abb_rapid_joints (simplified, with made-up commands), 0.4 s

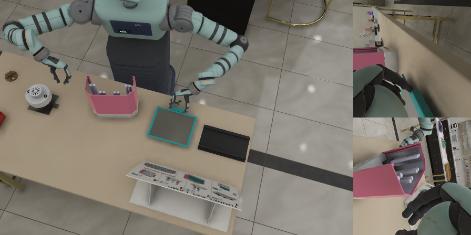R joints 70 80 -14 112 -98 94 105, 502 -228 258, 46 2 -89, -2 100 0, 17, tips 12 25 104, 20 54 105, 5 54 105. L joints 12 70 1 127 111 -60 -69, 458 251 23, 64 -14 -76, 21 98 0, 45, tips 13 1 105, 13 -78 106, 5 -37 62. Torso joints 136. Base. Camera 1195 269 1406, -44 -1 -90, -8 100 2
T_ROB_R: MoveAbsJ [69.9,80.2,-13.9,111.9,-97.8,94.1,104.7], v10, fine, tool0;
T_ROB_R: g_MoveTo 16.5;
T_ROB_R: Set_thumb [12.4,24.6,104.4];
T_ROB_R: Set_index [19.6,53.9,104.7];
T_ROB_R: Set_middle [5.3,53.5,105.1];
T_ROB_L: MoveAbsJ [11.7,70.3,1.4,127.3,111.2,-59.8,-68.6], v10, fine, tool0;
T_ROB_L: g_MoveTo 45.5;
T_ROB_L: Set_thumb [13.0,0.6,104.7];
T_ROB_L: Set_index [13.0,-78.3,105.5];
T_ROB_L: Set_middle [5.1,-36.6,62.4];
Set_torso [135.6];
Set_base [0.0,0.0,0.0];

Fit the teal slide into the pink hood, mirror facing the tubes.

T_ROB_R: g_MoveTo 16.8;
T_ROB_R: Set_thumb [12.5,24.3,104.4];
T_ROB_R: Set_index [19.9,54.2,104.8];
T_ROB_R: Set_middle [4.7,53.5,105.1];
T_ROB_L: MoveAbsJ [12.7,69.6,0.0,126.4,110.4,-59.7,-68.9], v20, fine, tool0;
T_ROB_L: g_MoveTo 35.0;
T_ROB_L: Set_thumb [13.0,-7.2,104.6];
T_ROB_L: Set_index [13.0,-69.9,105.4];
T_ROB_L: Set_middle [5.1,-36.6,61.5];
